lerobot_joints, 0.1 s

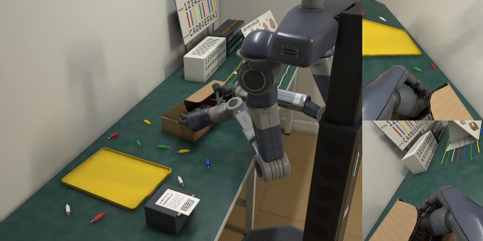R joints 35 -24 -41 109 -53 -29 124, 481 -158 107, 85 38 -37, 36 -92 -14, 0, tips 15 41 124, 22 55 126, 1 54 125, -10 43 56, -22 42 50. L joints 13 -9 -52 101 -69 -63 155, 472 71 110, 87 -32 -36, -29 -95 14, 0, tips 14 -40 124, 22 -53 126, 6 -54 125, -10 -43 56, -22 -42 51. Torso joints 593. Base. Camera -379 1111 858, 56 -67 -50, -79 -62 -5
{"right_j1.pos": 35.4, "right_j2.pos": -24.5, "right_j3.pos": -40.7, "right_j4.pos": 109.1, "right_j5.pos": -53.3, "right_j6.pos": -28.5, "right_j7.pos": 124.2, "right_grip.pos": 0, "right_thumb_x.pos": 15.4, "right_thumb_y.pos": 40.6, "right_thumb_z.pos": 124.1, "right_index_x.pos": 22.0, "right_index_y.pos": 55.1, "right_index_z.pos": 126.1, "right_middle_x.pos": 0.7, "right_middle_y.pos": 53.7, "right_middle_z.pos": 124.8, "right_ring_x.pos": -9.8, "right_ring_y.pos": 42.8, "right_ring_z.pos": 56.1, "right_little_x.pos": -21.6, "right_little_y.pos": 42.1, "right_little_z.pos": 50.5, "left_j1.pos": 12.6, "left_j2.pos": -8.9, "left_j3.pos": -52.0, "left_j4.pos": 101.0, "left_j5.pos": -69.1, "left_j6.pos": -63.1, "left_j7.pos": 154.8, "left_grip.pos": 0, "left_thumb_x.pos": 14.1, "left_thumb_y.pos": -39.6, "left_thumb_z.pos": 123.7, "left_index_x.pos": 21.6, "left_index_y.pos": -53.2, "left_index_z.pos": 126.4, "left_middle_x.pos": 6.4, "left_middle_y.pos": -54.3, "left_middle_z.pos": 125.1, "left_ring_x.pos": -10.0, "left_ring_y.pos": -43.0, "left_ring_z.pos": 56.0, "left_little_x.pos": -21.9, "left_little_y.pos": -42.0, "left_little_z.pos": 50.7, "t1.pos": 592.6, "forward.pos": 0.0, "left.pos": 0.0, "turn_left.pos": 0.0}

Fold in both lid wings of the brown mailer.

{"right_j1.pos": 33.9, "right_j2.pos": -23.6, "right_j3.pos": -39.9, "right_j4.pos": 109.1, "right_j5.pos": -49.9, "right_j6.pos": -29.0, "right_j7.pos": 121.7, "right_grip.pos": 0, "right_thumb_x.pos": 17.9, "right_thumb_y.pos": 69.5, "right_thumb_z.pos": 110.9, "right_index_x.pos": 19.5, "right_index_y.pos": 34.5, "right_index_z.pos": 116.8, "right_middle_x.pos": 5.3, "right_middle_y.pos": 39.5, "right_middle_z.pos": 116.3, "right_ring_x.pos": -9.9, "right_ring_y.pos": 43.1, "right_ring_z.pos": 56.1, "right_little_x.pos": -21.3, "right_little_y.pos": 42.1, "right_little_z.pos": 50.4, "left_j1.pos": 12.7, "left_j2.pos": -9.2, "left_j3.pos": -51.5, "left_j4.pos": 101.1, "left_j5.pos": -67.4, "left_j6.pos": -61.9, "left_j7.pos": 153.1, "left_grip.pos": 0, "left_thumb_x.pos": 14.3, "left_thumb_y.pos": -43.1, "left_thumb_z.pos": 122.2, "left_index_x.pos": 21.1, "left_index_y.pos": -51.2, "left_index_z.pos": 125.4, "left_middle_x.pos": 6.4, "left_middle_y.pos": -52.8, "left_middle_z.pos": 124.1, "left_ring_x.pos": -10.1, "left_ring_y.pos": -43.2, "left_ring_z.pos": 55.8, "left_little_x.pos": -21.6, "left_little_y.pos": -42.0, "left_little_z.pos": 50.6, "t1.pos": 592.3, "forward.pos": 0.0, "left.pos": 0.0, "turn_left.pos": 0.0}
